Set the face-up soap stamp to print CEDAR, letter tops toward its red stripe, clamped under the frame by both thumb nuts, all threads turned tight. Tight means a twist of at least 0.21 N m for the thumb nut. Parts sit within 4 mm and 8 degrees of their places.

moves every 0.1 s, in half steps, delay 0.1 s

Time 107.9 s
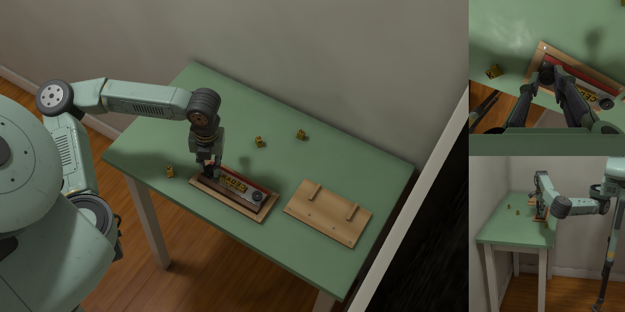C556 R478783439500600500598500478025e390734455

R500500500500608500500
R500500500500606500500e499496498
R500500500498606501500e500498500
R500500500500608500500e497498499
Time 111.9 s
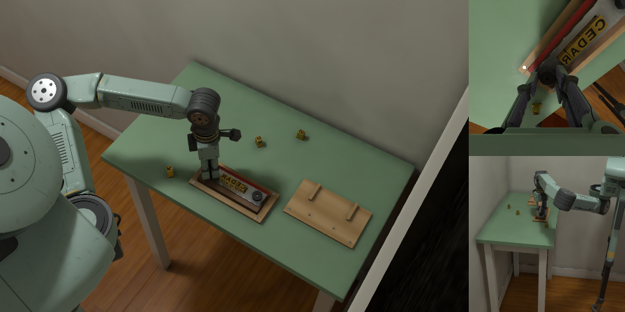C556 R478783439500600500524500403031e388724451

R500500500500392500500e500512504
R500500500500392500500e502500499
R500500500500392500500e500500500
R498500501501390502500e501492497
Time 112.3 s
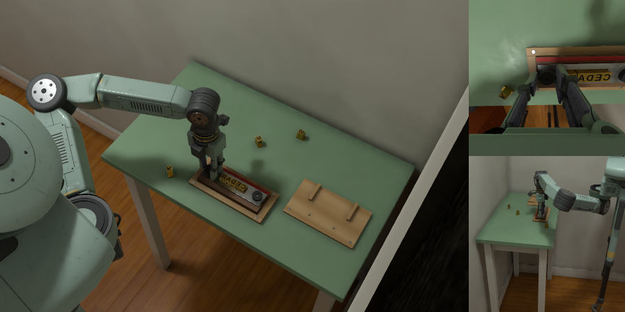C556 R478783439500600500593500462031e388724452

R500500500500392500500e503502501
R500500500500390500500e499498498
R500500500500392500500e501504502
R500498500500392500500e499494498
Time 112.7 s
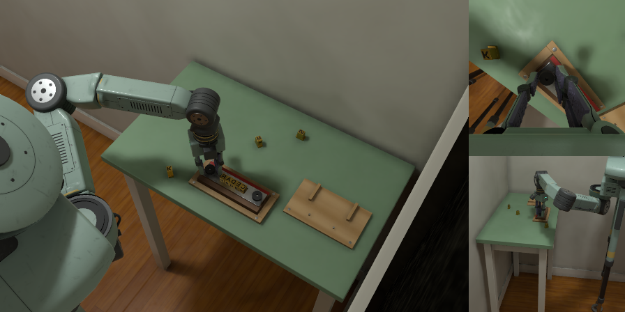C556 R478783440500600500590500543031e388724452

R500500500500398500500
R500500500500438500500
R500500500500480500500
R500500500
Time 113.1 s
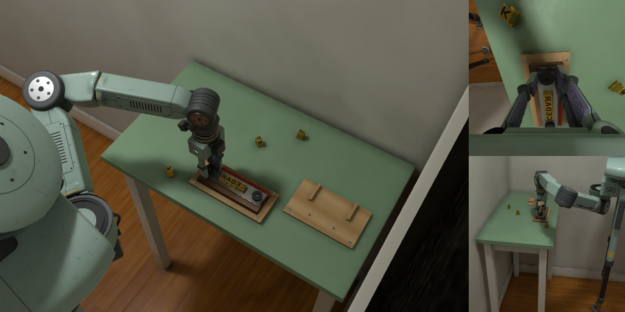C556 R478783440500600500559500581031e388720450

hold
R502500499500500500490
R500500500
R500500500
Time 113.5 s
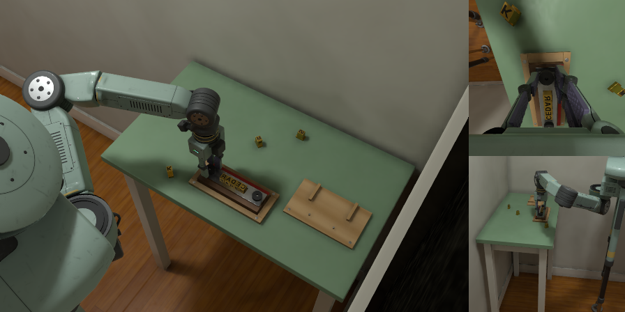C556 R478783439500600500559500581026e388720450

hold
hold
R501500502500500500494
R501500502500508500500
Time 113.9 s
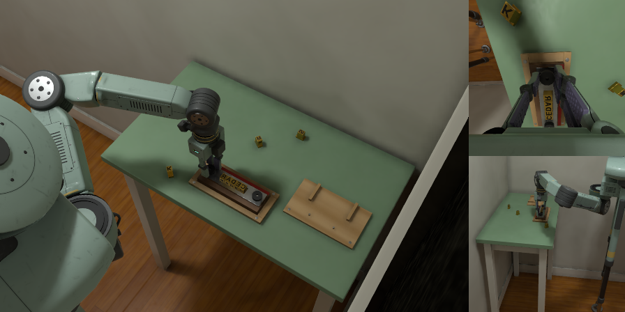C556 R478783439500600500559500581025e388720450

R501500502500546500500
R501500502500588500500e502544518
R500500500500608500500
R500500500499608498500
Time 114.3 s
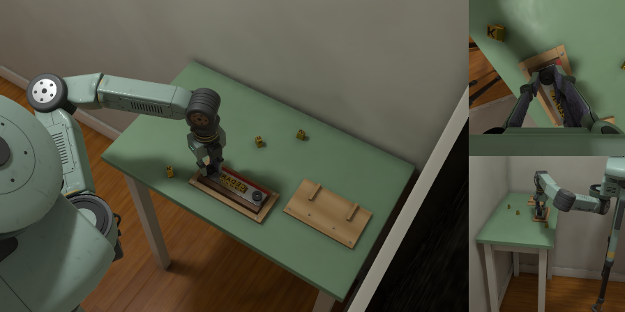C556 R478783439500600500593500537025e389727453

R500500500499610498500
R500500500500612500500
R500500500500608500500
R500500500500608500500e500512504
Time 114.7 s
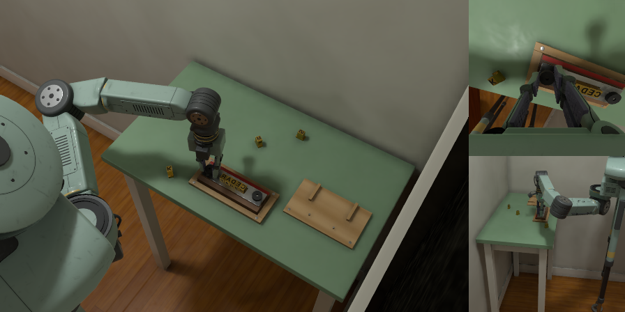C556 R478783439500600500590500456025e390736456

R500500500500610500500e500498500
R500500500500610500500e496492498
R498500501500610500500
R497500499500608500500e497500499
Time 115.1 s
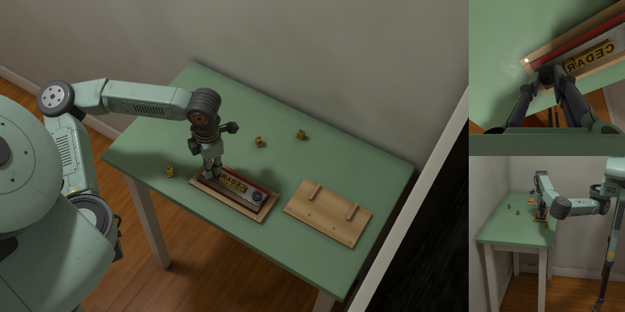C556 R478783439500600500538500408025e390735456

R497500499500610500500e499496498
R497500499500608500500e499496498
R498500501500610500500e500502500
R498500501501608502500e504506502
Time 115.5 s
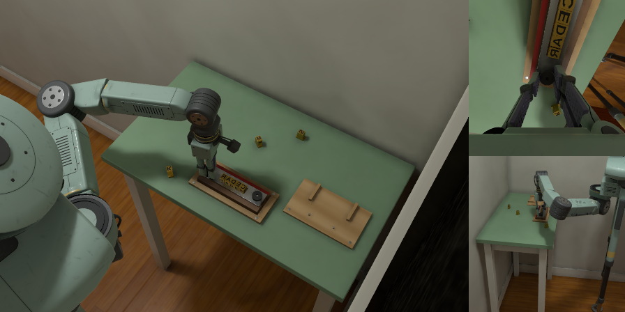C556 R478783439500600500447500415025e390736456

R498500501501608502500e497496499
R497500502500608500500
R497500502500610500500e496496498
R497500502501610502500e499492498
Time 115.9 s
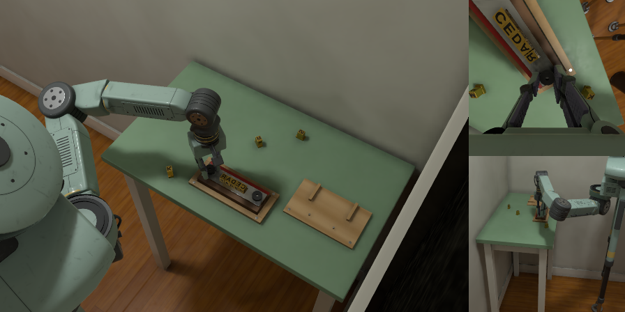C556 R478783439500600499402500482025e390736456

R498500501503610501500e497496499
R498500504500610500500e500502500
R499500503500608500500e501506502
R499500503502610499500e499496498
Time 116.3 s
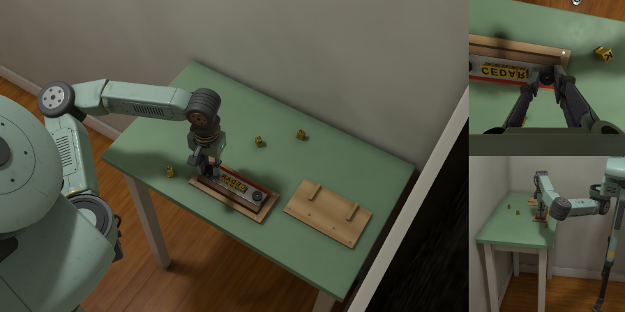C556 R478783439500600499415500553025e390736456

R499500503502608499500
R499500503502602499510
R499500503500562500506e505516504
R500500500500522500500
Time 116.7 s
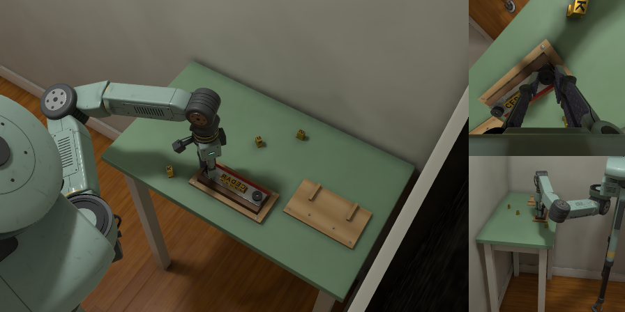C556 R478783439500600500475500597030e391740457

R500500500
R500500500502492499500
R500500500500454500500
R500500500500412500500
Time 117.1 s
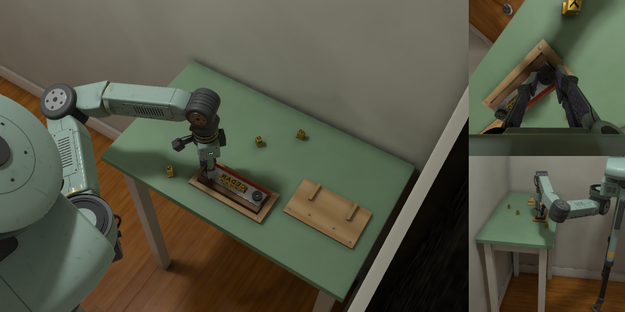C556 R478783439500600500472500596031e390740457

R500500500500392500500
R500500500500390500500
R500500500500392500500
R500500500500392500500e494452483
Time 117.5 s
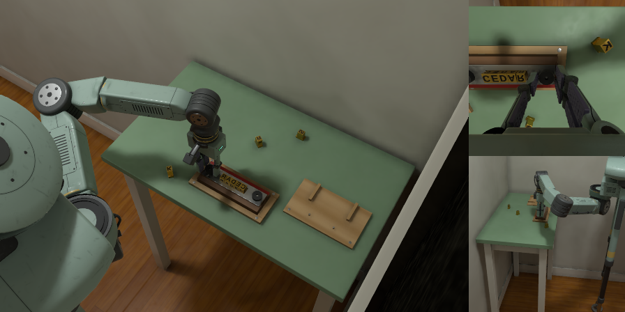C556 R478783439500600501412500547031e389732454

R500500500500388500500e495458484
R500498500499390498500e497490495
R500498500499390498500e496496498
R498500501500392500500e500500500
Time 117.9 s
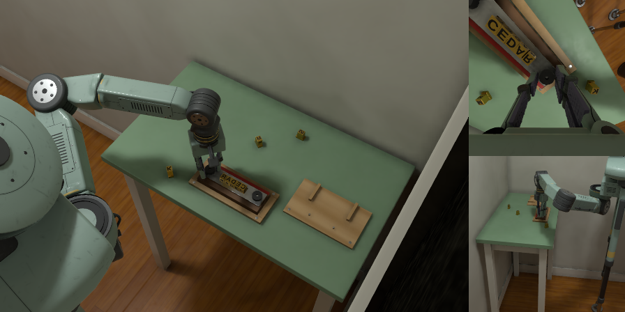C556 R478783439500600500410500456031e388724452

R500500500500392500500e502498499
R500500500500392500500e500502500
R498500501500390500500e499498498
R500500500500390500500e498502501
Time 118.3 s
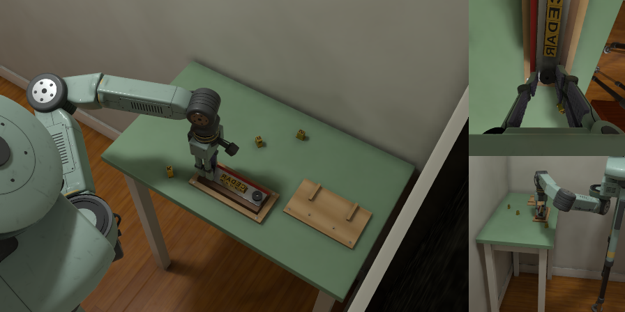C556 R478783440500600500473500404031e388724452

R500500500500392500500e500498500
R500500500500392500500e500500500
R500500500500392500500e499496498
R500500500500390500500e500502500
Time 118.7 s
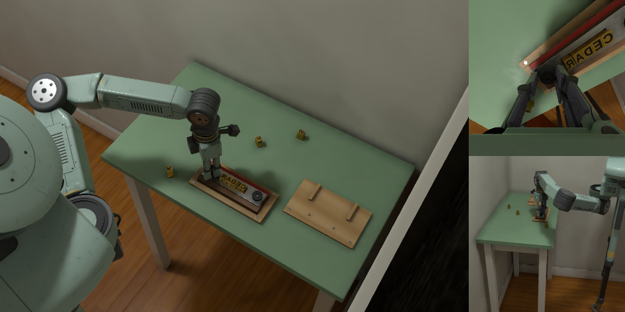C556 R478783439500600500553500415031e388724452

R500498500500390500500e499498498
R500500500500390500500e500502500
R500500500500390500500e502496499
R500500500500390500500e503500501
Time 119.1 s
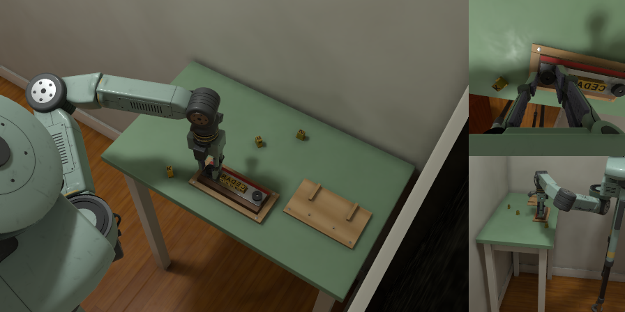C556 R478783439500600500599500483031e388724451

R500500500500392500500e500510504
R500500500500392500500e501504502
R500500500500390500500
R500500500500398500500
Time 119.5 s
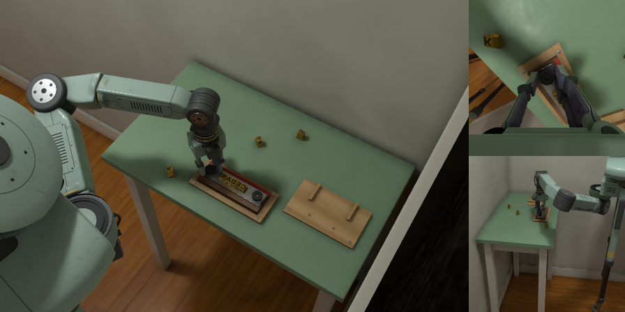C556 R478783440500600500578500562031e388722451

R500498500500438500500
hold
R500500500
R500500500500500500500
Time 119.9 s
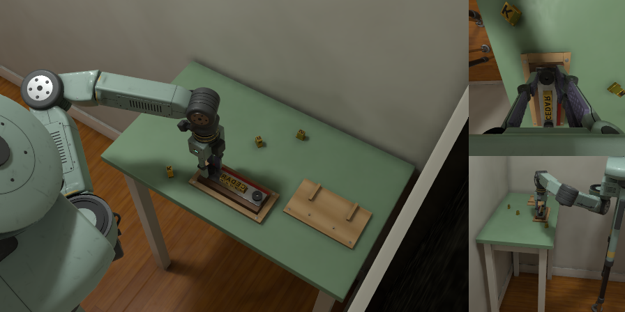C556 R478782439500600500558500581031e388718449

hold
R500500500500500500491
hold
hold
hold
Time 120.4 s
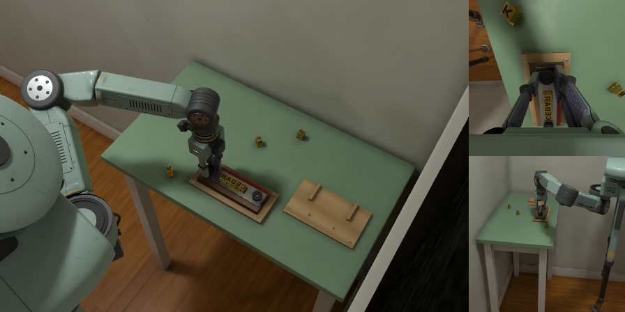C556 R478782439500600500558500581026e388718449

R500500500500500500493
hold
R500500500500508500500e500512504
R500500500500548500500
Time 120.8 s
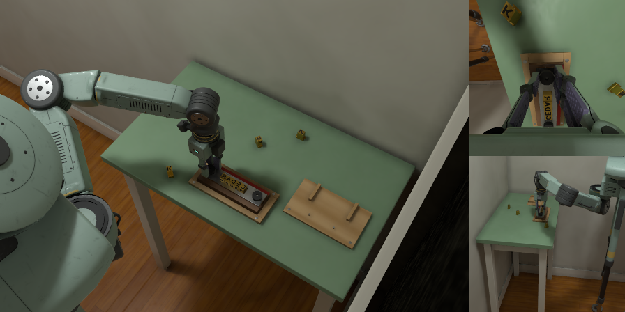C556 R478782439500600500559500581025e388718449

R500500500500588500500
R500500500500604500500
R500500500500608500500
R500500500500610500500e507550519
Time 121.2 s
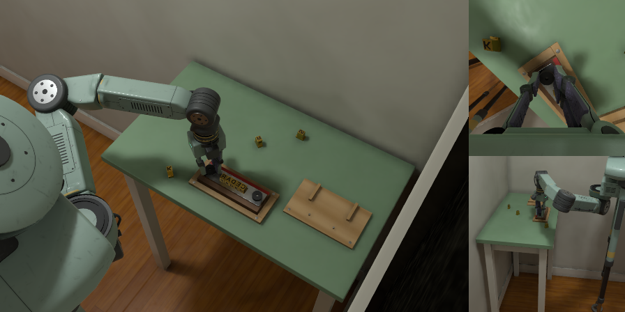C556 R478782440500600500598500518025e389728453

R499500498500608500500
R499500498500608500500
R499500498500610500500e502512503
R498500501500608500500
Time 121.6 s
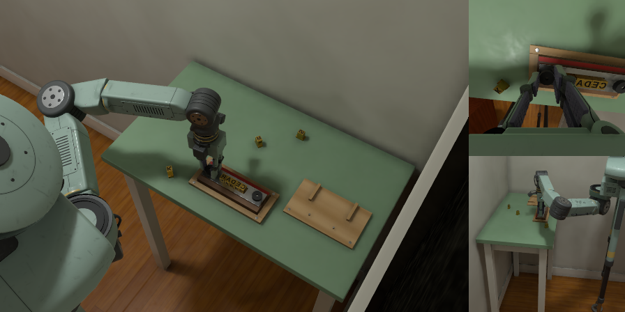C556 R478783439500600500579500439025e390735456

R498500501500610500500e500502500
R498500501500610500500e499496498
R498502501500608500500e500502500
R497502502501610502500e499494498
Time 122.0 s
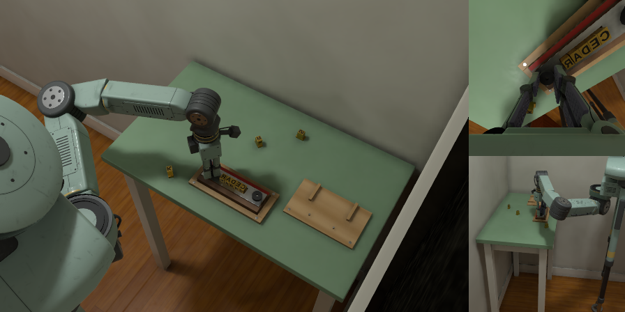C556 R478783439500600500518500402025e390736456

R497502502501608502500
R497502502501608502500e499496498
R498502504501608502500e497496499
R498502504501610502500e497496499
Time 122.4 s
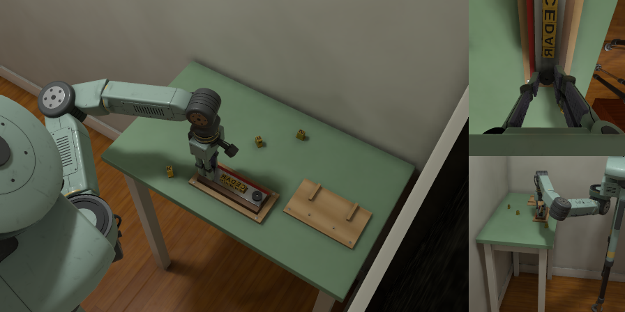C556 R478783439500600500439500420025e390736456

R498502504501608502500e497496499
R498502504500610500500e500502500
R498502504502610499500e496498498
R499502506502608499500e500504500
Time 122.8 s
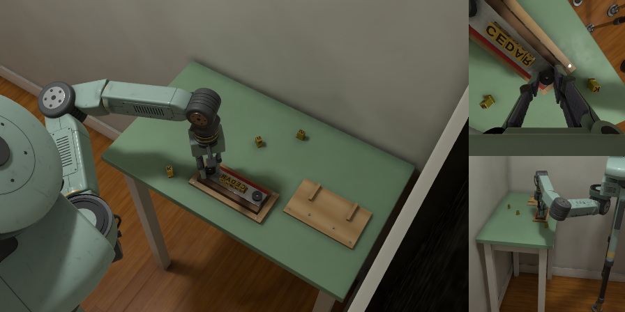C556 R478783439500600499400500492025e390737456

R500502504502608499500e499496498
R500502504502608499500e499496498
R499502503502610499500e499498498
R499502503502610499500e499498498
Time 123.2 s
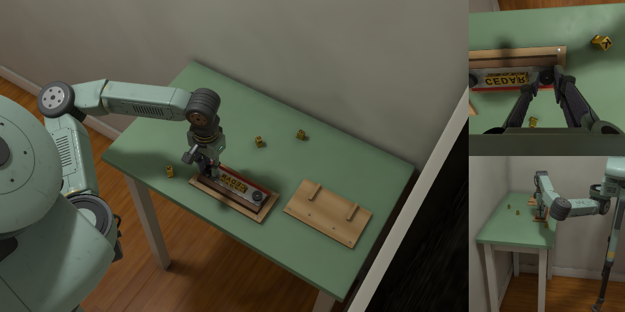C556 R478783439500600500435500576025e390737456

R499502503502600499510
R501502502500564500506
R501502502500524500500
hold
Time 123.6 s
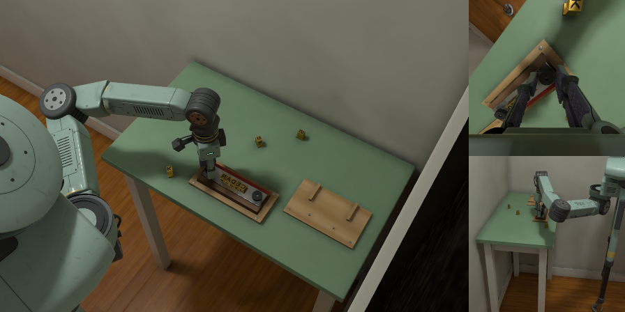C556 R478783440500600499478501597031e390739457

R500498500502492499500
R500498500501452502500
R500500500500412500500
R500500500500394500500
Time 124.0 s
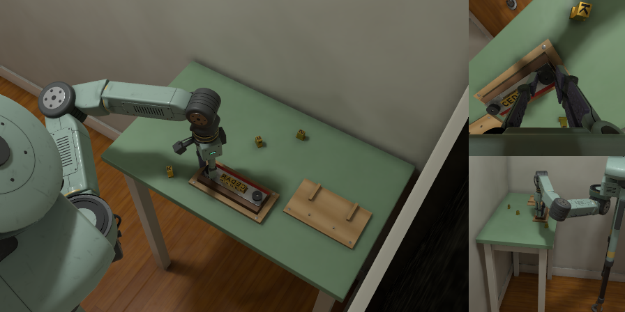C556 R478783439500600500446500584031e390735456

R500500500500392500500e492450484
R500500500500392500500
R499500498500390500500
R500500500499390498500e496478490
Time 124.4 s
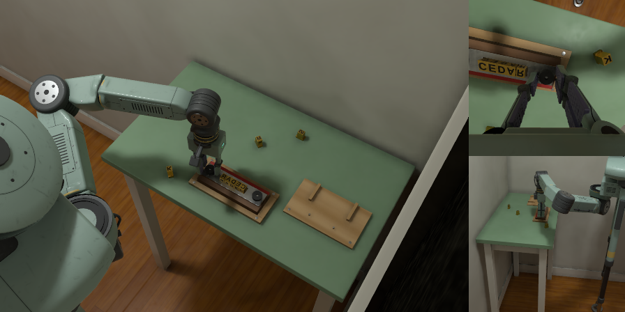C556 R478783439500600501401499516031e389725452

R500500500499390498500e500492496
R500500500500390500500e500500500
R500500500500390500500e500500500
R500500500500390500500e498502501
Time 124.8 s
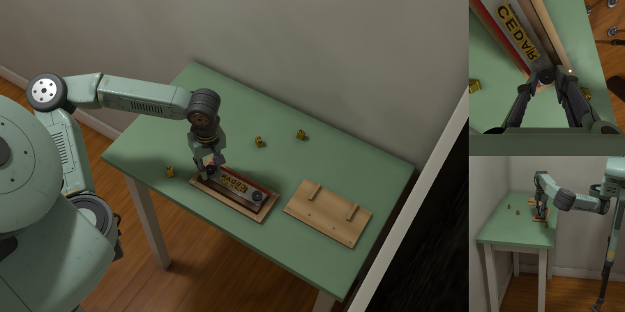C556 R478783439500600500422500438031e388724452

R498500501500388500500e500500500
R500500500500392500500e500510504
R500500500500390500500e500500500
R500500500500392500500e500504500
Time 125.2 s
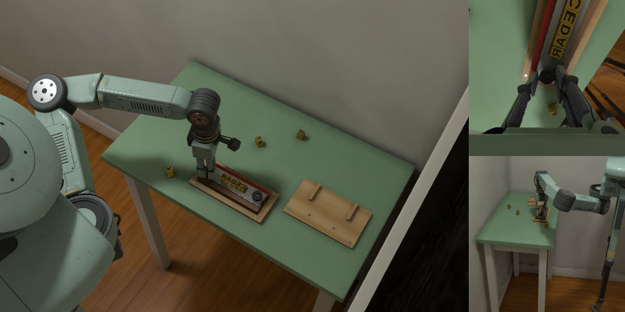C556 R478783439500600500494500400031e388724452

R500500500500390500500e499498498
R500500500500390500500e501504502
R500500500500390500500e499494498
R500500500500392500500e500502500
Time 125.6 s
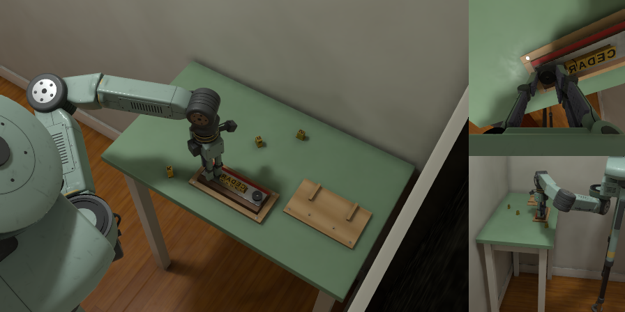C556 R478783439500600500570500429031e388724452

R500500500500390500500e499496498
R500500500500390500500e503502501
R500500500500390500500e501494497
R500500500500390500500e501504502
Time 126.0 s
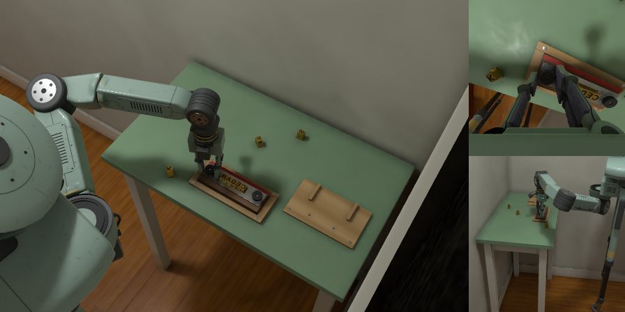C556 R478783439500600500600500505031e388724451

R500500500500392500500e499494498
R500500500500390500500e499480491
R500500500500398500500e501494497
R500500500500434500500
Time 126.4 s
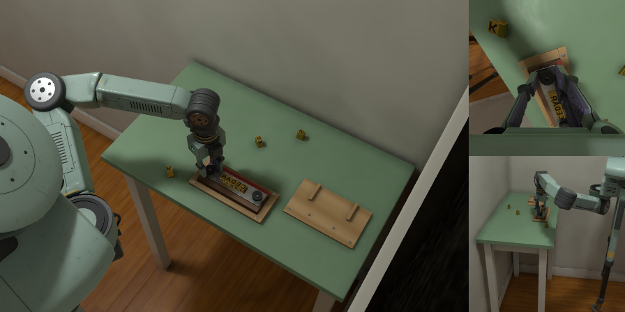C556 R478783439500600500572500569031e388722451

R500500500
hold
hold
R500500500500500500490
hold
